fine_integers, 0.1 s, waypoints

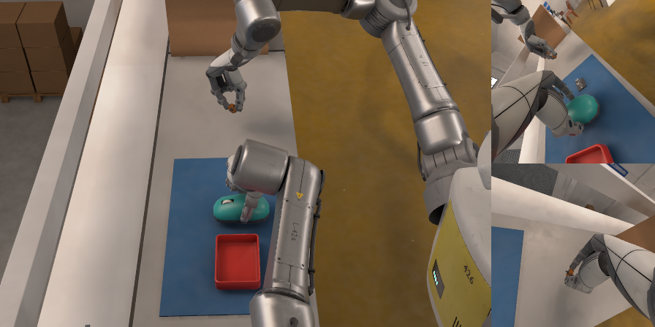R 496 -465 68, -18 14 -97, 77 -60 -23, 7, tips 16 35 134, 17 68 135, 7 48 70, -11 45 62. L 491 -189 38, 14 -3 -99, 0 100 -3, 33, tips 13 -16 134, 18 -80 135, 7 -48 68, -12 -47 60. Camera 549 620 891, -5 -73 -68, -100 8 -1
49581,-46480,6755,-26366,-12825,1559,674,1602,3496,13378,1690,6776,13519,706,4803,6986,-1054,4532,6220,49054,-18872,3784,-91,29984,-454,3255,1286,-1558,13378,1828,-8045,13550,657,-4820,6797,-1159,-4709,6006

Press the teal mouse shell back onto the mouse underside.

49647,-46521,6667,-26365,-12827,1557,0,1632,4075,13229,1720,6246,13340,698,4753,7067,-1050,4402,6333,48896,-18830,3712,61,30007,-626,1770,1589,-4779,12678,2064,-4958,12616,656,-4771,6839,-1111,-4642,6039
